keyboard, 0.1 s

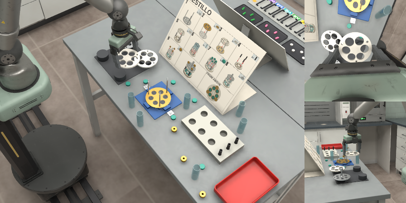R -102 1023 961, 9 99 -7, -60 0 -80, 101. Base. Camera 2004, 0 81 59, 100 0 0

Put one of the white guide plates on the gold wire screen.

> d16 r4 s15 q2 x5
